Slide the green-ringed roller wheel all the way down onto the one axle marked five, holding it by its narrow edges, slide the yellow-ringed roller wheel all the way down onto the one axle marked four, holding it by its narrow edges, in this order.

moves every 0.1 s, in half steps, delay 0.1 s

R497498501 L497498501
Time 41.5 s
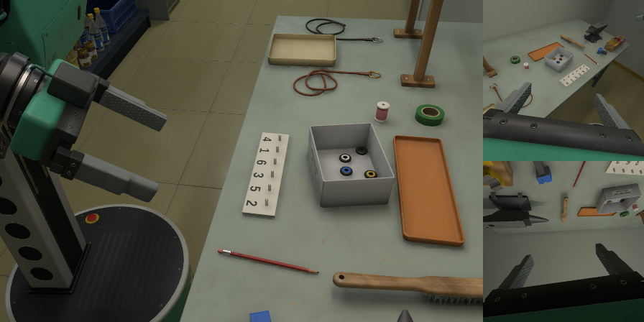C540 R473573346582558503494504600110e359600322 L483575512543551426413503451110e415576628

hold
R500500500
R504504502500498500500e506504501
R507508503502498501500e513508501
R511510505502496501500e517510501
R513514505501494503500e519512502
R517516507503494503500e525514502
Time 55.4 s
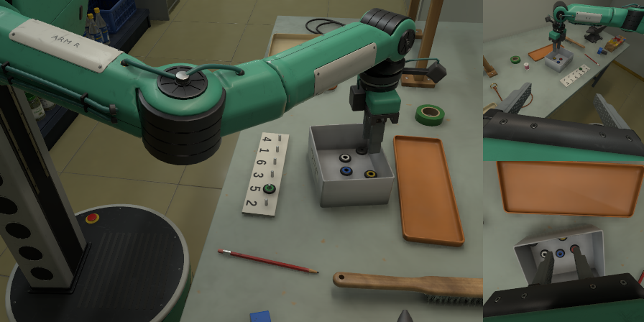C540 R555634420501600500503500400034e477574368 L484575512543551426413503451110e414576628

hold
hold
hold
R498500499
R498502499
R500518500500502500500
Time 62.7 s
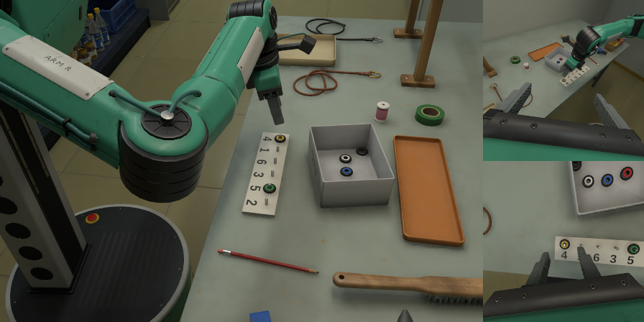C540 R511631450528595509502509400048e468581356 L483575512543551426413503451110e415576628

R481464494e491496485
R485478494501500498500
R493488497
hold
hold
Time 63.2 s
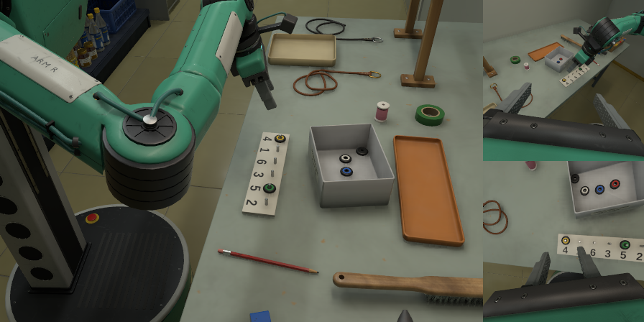C540 R508624449534594511503511401048e467580354 L484575512543551426413503451110e415576628

hold
R497498497
hold
hold
hold
hold
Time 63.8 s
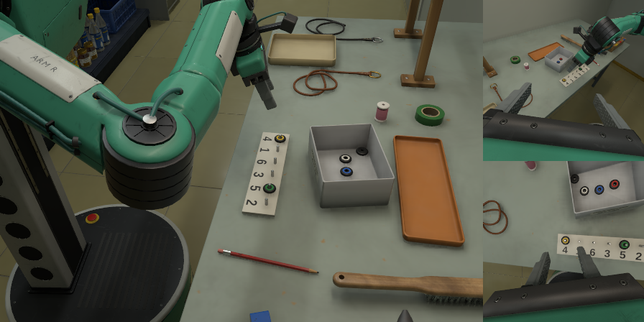C540 R508624448534594511503511401048e467580353 L484575512543551426413503451110e415576628

hold
hold
hold
hold
hold
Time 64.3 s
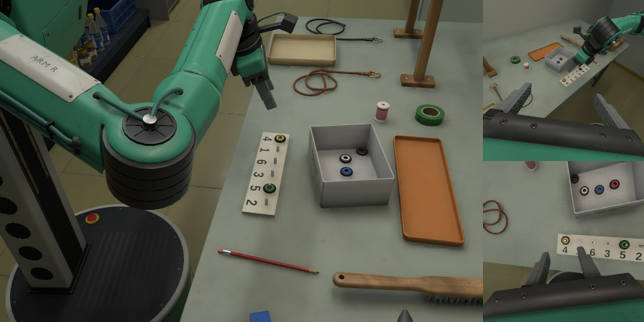C540 R508624448534594511503511401048e467580353 L484575512543551426413503451110e415576628

done
